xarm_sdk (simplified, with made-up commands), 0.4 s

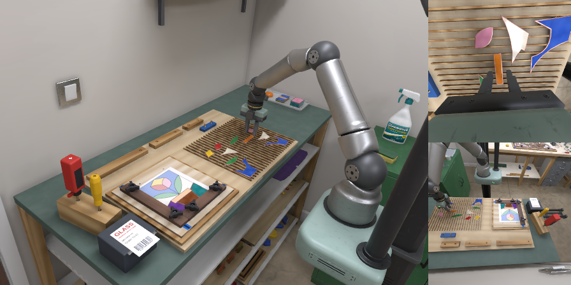R 559 -251 65, 0 0 -100, -100 -6 0, 30. Base. Camera -20 929 762, 47 -72 -51, -80 -59 8
arm.set_servo_cartesian([559.4, -250.9, 65.4, 179.9, 0.2, -86.5])
arm.set_gripper_position(232)
base.move(0.0, 0.0, 0.0)

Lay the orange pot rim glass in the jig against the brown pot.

arm.set_servo_cartesian([559.7, -249.7, 59.0, 180.1, -0.2, -86.6])
